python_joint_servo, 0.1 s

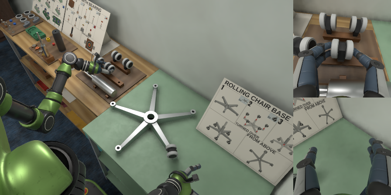R joints 41 -17 138 44 -74 72, 450 -434 144, 64 -51 -57, -62 -79 0, 126, tips 0 -75 146, 12 74 147, -12 74 147. L joints 28 13 96 60 -86 48, 661 365 77, 80 -1 -59, -1 -100 0, 45, tips 0 31 145, 12 -31 146, -12 -31 147. Torso joints 514. Base. Camera 107 -479 1033, 45 43 -78, 68 -73 -1
right.servo_j([0.711, -0.295, 2.414, 0.773, -1.285, 1.264])
right.gripper.move(0.126)
right.move_thumb(0.000, -0.075, 0.146)
right.move_index(0.012, 0.074, 0.147)
right.move_middle(-0.012, 0.074, 0.147)
left.servo_j([0.497, 0.222, 1.668, 1.044, -1.500, 0.841])
left.gripper.move(0.045)
left.move_thumb(0.000, 0.031, 0.145)
left.move_index(0.012, -0.031, 0.146)
left.move_middle(-0.012, -0.031, 0.147)
torso.move(0.514)
base.move(0.000, 0.000, 0.000)

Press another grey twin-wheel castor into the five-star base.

left.servo_j([0.492, 0.238, 1.741, 1.039, -1.541, 0.920])
left.gripper.move(0.028)
left.move_thumb(0.000, 0.003, 0.135)
left.move_index(0.012, -0.010, 0.140)
left.move_middle(-0.012, -0.009, 0.141)
